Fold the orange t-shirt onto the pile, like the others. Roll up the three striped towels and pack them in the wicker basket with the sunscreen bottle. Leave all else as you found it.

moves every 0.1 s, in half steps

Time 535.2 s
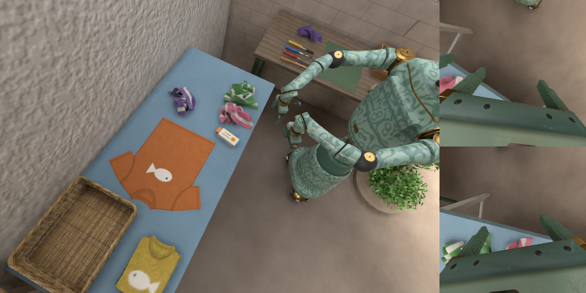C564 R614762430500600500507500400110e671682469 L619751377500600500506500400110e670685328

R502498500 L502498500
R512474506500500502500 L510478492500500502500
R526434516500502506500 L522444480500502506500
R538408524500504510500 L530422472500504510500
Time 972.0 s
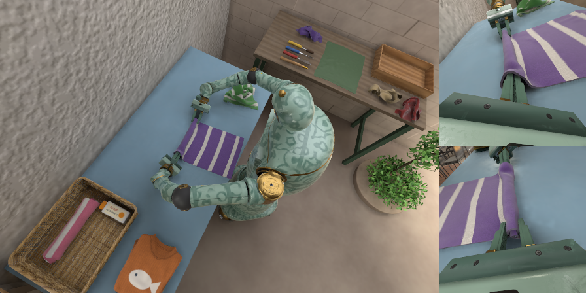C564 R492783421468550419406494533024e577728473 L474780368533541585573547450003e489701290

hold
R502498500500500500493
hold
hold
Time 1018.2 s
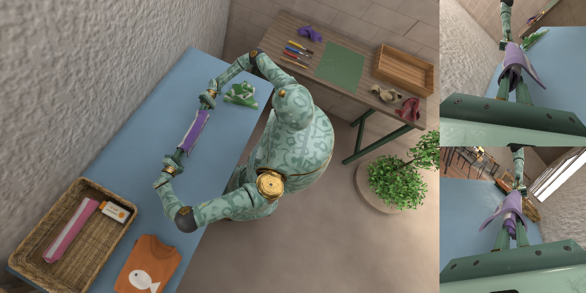C564 R500753416464508407444419515013e573700480 L480754365536509593551581473014e493701271

hold
hold
hold
hold
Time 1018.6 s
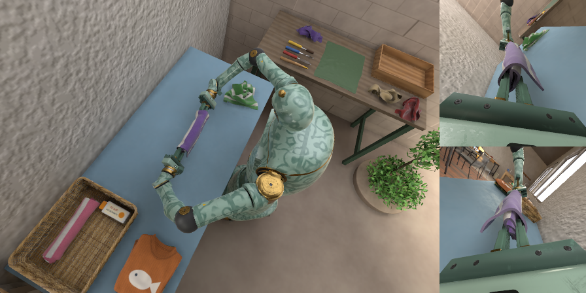C564 R500753416464508407444419515013e573700480 L480754365536509593551581473014e493701271

hold
hold
hold
hold
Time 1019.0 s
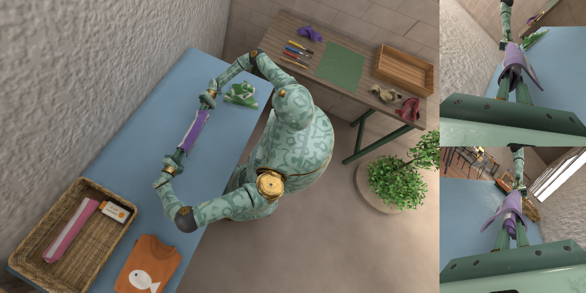C564 R500753416464508407444419515013e573700480 L480754365536509593551581473014e493701271

hold
hold
hold
hold
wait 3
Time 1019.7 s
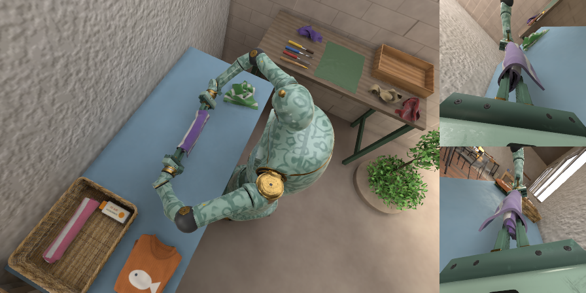C564 R500753416464508407444419515013e573700480 L480754365536509593551581473014e493701271

R490518506510500498500 L486516504492500506500
R476534512520498498500 L472534510484502512500
R468540516526498498500 L468540512480502514500
R470540514526498498500 L470538510480500516500
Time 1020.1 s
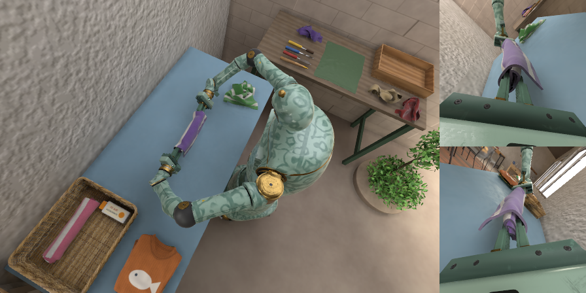C564 R496759418464519409443418505013e569700477 L475760367536519591545582465014e492701276

R480540510526498498500 L478538506480502518500
R486540508528498496500 L484538504478504518500
R488538508530496498500 L488540504478504518500
R492538506528496498500 L490538502478502518500
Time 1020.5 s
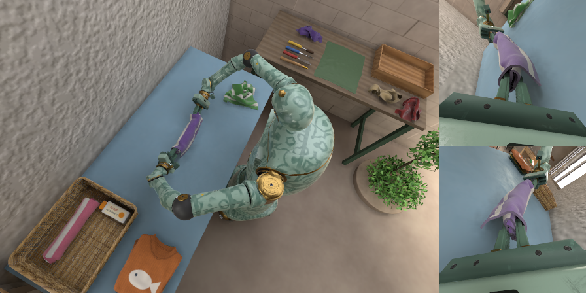C564 R492768420466537414443419488013e563698474 L471768368534537587534581452014e490700282

R502530500522496500500 L500530498484502514500
R514522496516496500500 L512520494490504512500
R520518494512496502500 L518520490492504510500
R520518494512496502500 L518518490492504510500
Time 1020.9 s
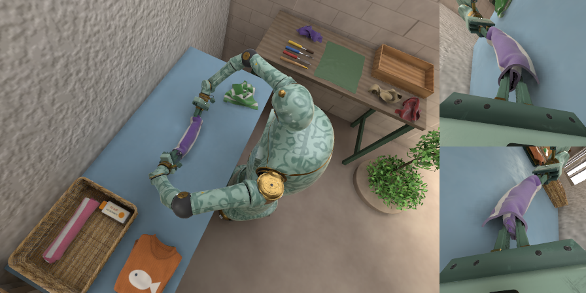C564 R493774419468547418444421477013e562697473 L473774368531547582526579445013e490699283

R522516494510496500500 L522516490494504508500
R526512492508496500500 L524512488494504506500
R528510490508496502500 L526510488496504506500
R528508492508496502500 L526508488496504506500
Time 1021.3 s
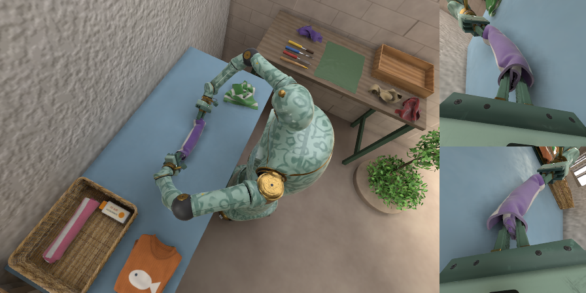C564 R498777417469551420445422471013e564696474 L478778366531551580520579442013e490698281

R526506492 L524506488
R524502492504498502500 L522502488498502504500
R524502492504498502500 L522502488498502504500
R522502494504498500500 L522502490498502504500
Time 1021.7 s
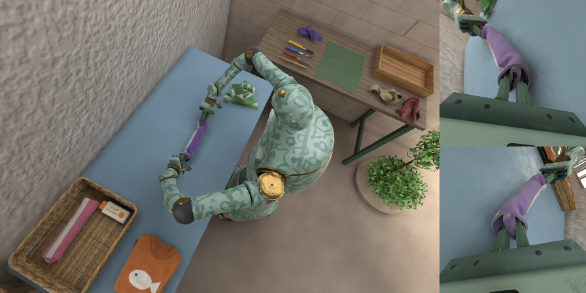C564 R503779415468553421447422468013e567696476 L483779364530553579518578440013e491697277

R514500498504498500500
L504498496498502502500
hold
hold
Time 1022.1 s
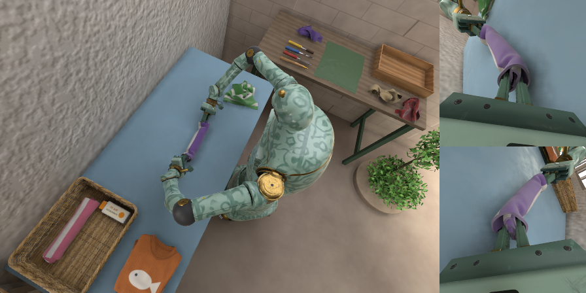C564 R505779414469554422447422467013e567695477 L484779363530554579517578440013e491697277

R502500500502498500510 L500498498500502500510
R502500500502498500508 L500498498500502500507
hold
R500498500500500498497
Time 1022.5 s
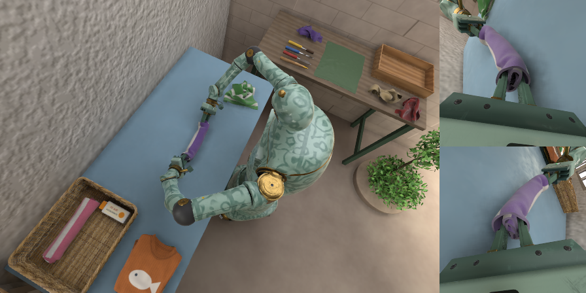C564 R505779414469554422447422467022e567695476 L484779363531554578516578440021e491697277

hold
hold
R502498502 L500498498
R506492510 L496494490
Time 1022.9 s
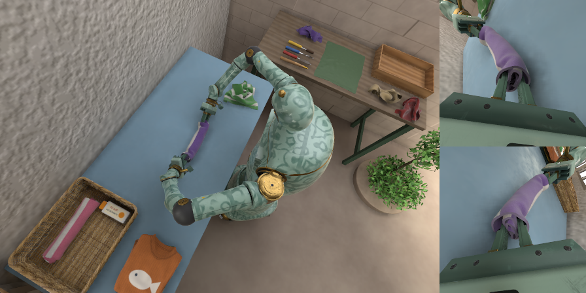C564 R505779415470555422446422467020e567695476 L484779363531554578516578440021e491696277

R508486518 L494488482
R510484522 L492484476
R510484522 L492484474
R510484522 L492484478
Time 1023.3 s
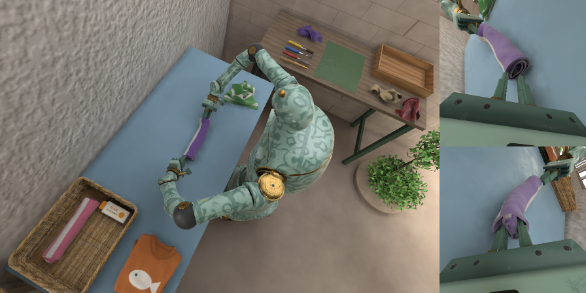C564 R507775420469555422446422467020e569692478 L482776358531554578516578440020e492694273

R510482520500498502500 L492482480
R508468514502496508500 L494468484502504506500
R506450510504492512500 L496452488504508512500
R504442508506490512500 L498444490504510514500
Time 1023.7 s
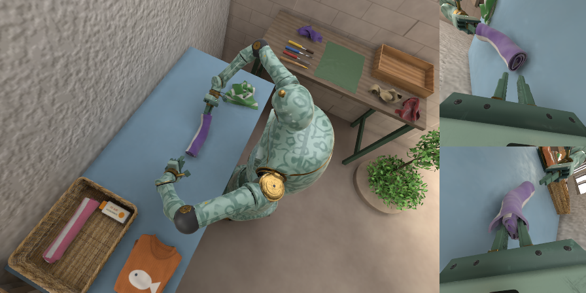C564 R508767423469555422453420463020e574687480 L481768355530554578509580441020e494689270

R502446508506488516505 L498446490506512518505
R502468504514472538500e528502514 L500466496516526536500e512498474
R502490500522458558507e536538520 L502490500524542556505e512532468
R502500500526454566500e536550520 L500500500526546566500e512546470
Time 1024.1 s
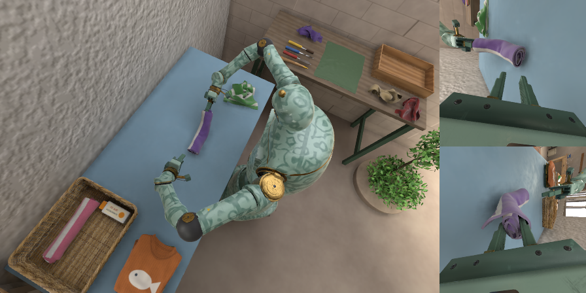C564 R508762424470555422491417445029e580687483 L481762354531554578469583454029e496688264

R500498500526454568504 L498500500526546568504
R500498500526454568500 L502498500526548566500
R500498500526452566504 L502498500528548566504
R500500500526452566500 L500498500528546566500
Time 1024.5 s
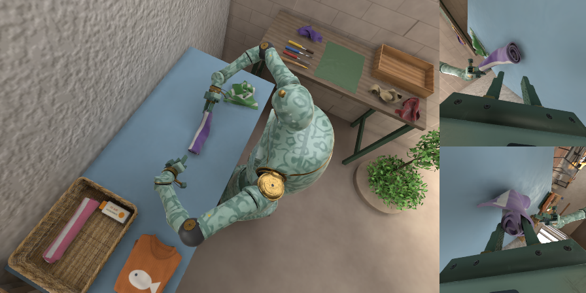C564 R508762424470555422545436438037e584693485 L481762354531554578424564486037e498694260

R502500500526454568504 L500500498528546568504
R502498500526454568500 L502500500526548568500
R502498500526454566505 L502498500526546566504
R500500500526452566500 L500498500528546566500
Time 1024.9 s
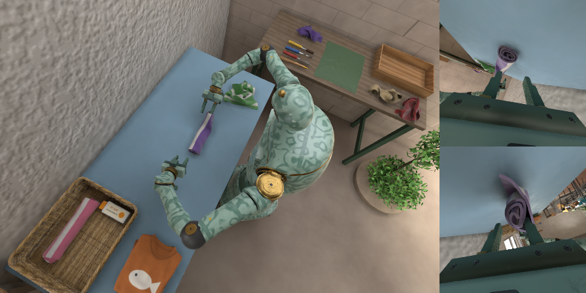C564 R508762424469554422587484454046e587698486 L481762354531554578405516526045e499698258

R500500498526452568504 L500500500528546568504
R502498500526454568500 L502500500526546568500
R502498500526454568504 L502498500526548568505
R500498500526454568500 L500498500526548566500
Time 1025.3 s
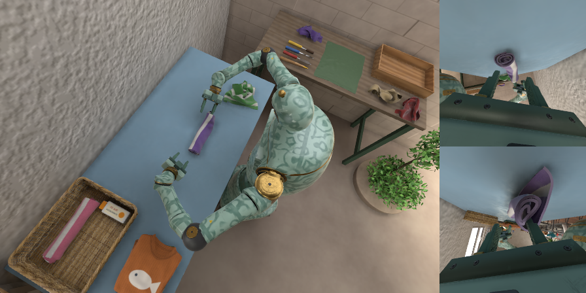C564 R508762424469554422589545496054e589702486 L481762354531555578432456558054e501702257

R500500500526454568505 L500500500528546566504
R502500498526454566500 L502500500528546566500
R502498498528452566504 L502498498528546568505
R500498500528452568500 L500498498528546568500
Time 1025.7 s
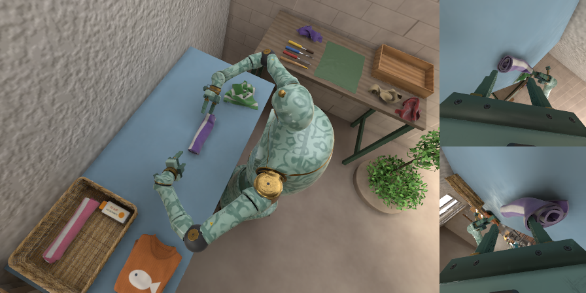C564 R508761424470555422550579536063e590705486 L481762354530554578487421560063e502706256

R500500500526452568505 L500500500526546568505
R502500500526454568500e504508500 L500500502526548568500e502506500
R502498500526454566504 L502498500528548566504
R500498500526452566500 L502498500528546566500
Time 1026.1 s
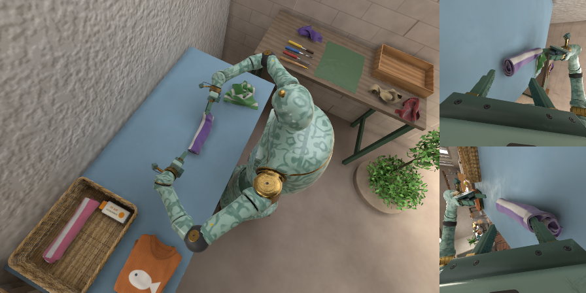C564 R509761424469555422497581558072e591707486 L481762354531555578542419540072e503708255

R500500500526452568505 L500500500526546566505
R500500500526452568500 L500500500526546568500
R500498500526454568504 L502498500528546568504
R500498498526454568500 L502498498528548566500
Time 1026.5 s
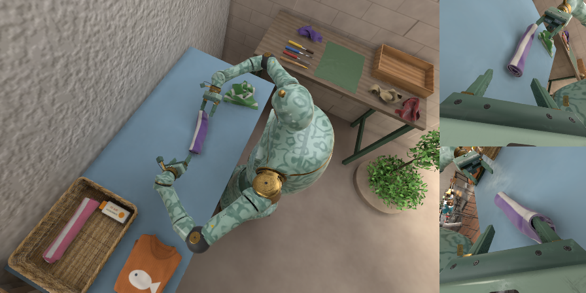C564 R508762424469555422433546559081e592710485 L481762354530555578589454498081e504711255

R502500496526454562500 L502500502524546564500
R498506486526466536500 L506506514506532546500e490490512
R492510476528482510500 L512510524486518528500e478478524
R490510472530488500500e456472494 L514510526478512520500
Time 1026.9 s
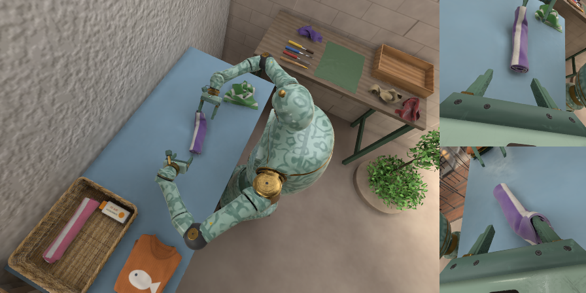C564 R507763420474564428414518547081e589710485 L482764357529564571596483476081e502709257

R492510472532490498503 L514512526476510520503
R492510472530490498500 L514510526476510520500
R492510472530488498500 L514510526476510520500
R492510474532488498500 L512510526476512520500
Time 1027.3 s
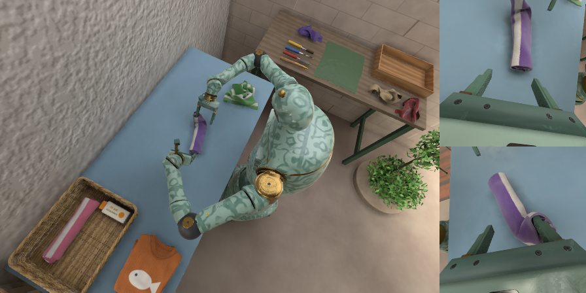C564 R505766415479578441410509543084e578704482 L485766363524578558595492471084e496705266

R490510474530490498500 L512508526476512518500
R490510472530490498500 L512508526476510520500
R492508476528490498500 L510508524478510520500
R496504484518494500500 L506504514486506512500
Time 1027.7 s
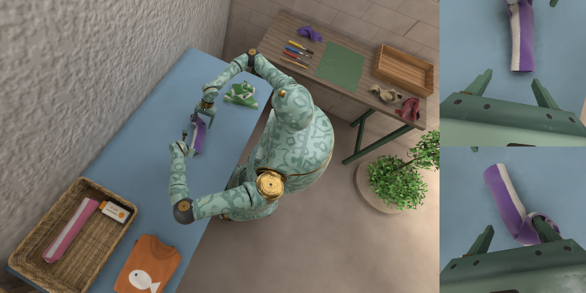C564 R503768409485590459407501537084e566699476 L487768369516590540593500463084e491699278

hold
hold
hold
R506496510496498502500 L504500502500498500503
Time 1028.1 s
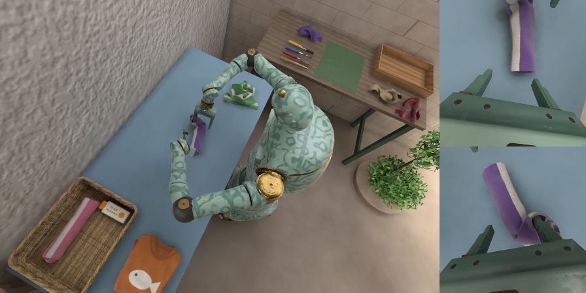C564 R503768408484590460407500536084e565698475 L487768369515591539593500464084e491698279

R514494518490496504500 L508500504500498500504
R518492520488496504500 L510498506500498500500
R516492520488496504500 L508498508500496500500
R516494520488496504500 L508498506500496500500
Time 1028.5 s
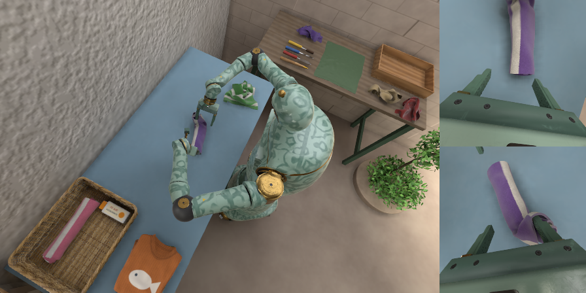C564 R506767413483587453406500534084e572700480 L489768370514591540594500465088e490698280

R516494520488496504500 L508500506500496500500
R516494520488498504500 L508500506
R516494520488498504500 L508498506500498500503
R516502520488496504500 L508498508500496500500
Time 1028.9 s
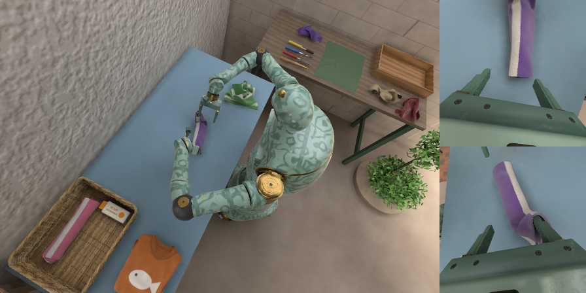C564 R510766418481581444405500531084e580702483 L490768372513591540595500468091e490699281

R516508518488496504500 L510498510500494500500
R516510516486496504500 L510500508
R516512516486496504500 L510500508502496500500
R516512518486496504500 L510498510502496500500
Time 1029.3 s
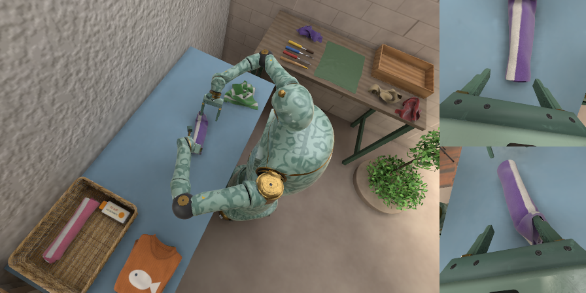C564 R513768422481574436404500528084e587706485 L492768374512590541596500472091e490699282

R516510518488494504500 L510498510500496500500
R518512518488494504500 L510500508500494500500
R516512516486496504500 L510500508
R514514514488496502500 L510500510500496500500
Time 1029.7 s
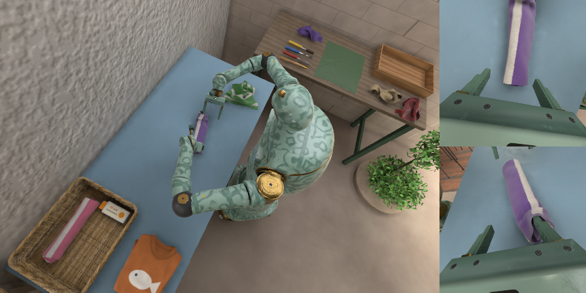C564 R517771426482567428403500525084e592709486 L494768376511590541597500475091e490699284

R510514514490496502500 L510500512500496500500
R510514512492496502500 L510500512500496500500
R510516512492496502500 L510500512500494500500
R510516512490496502500 L510500512
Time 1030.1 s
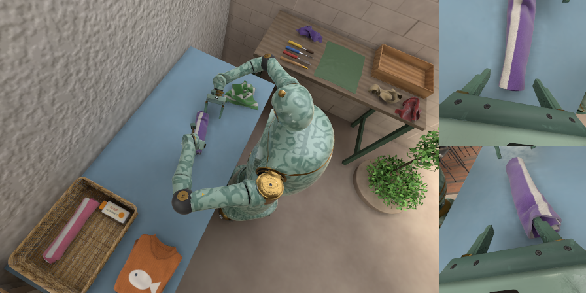C564 R519775429483561423402500521084e594712485 L496769379509591541598500479091e489700286

R508514510492496502500 L510500510500496500500
R506508506 L506500506
hold
R502500500500500500500
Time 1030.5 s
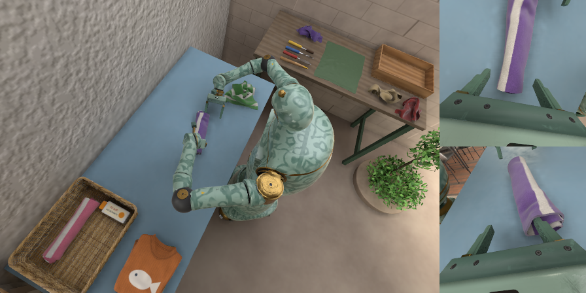C564 R519776430484559421402500520084e594714485 L497769380509591542598500480091e489700288

hold
hold
L504514508500498500500
L508528514500496500497
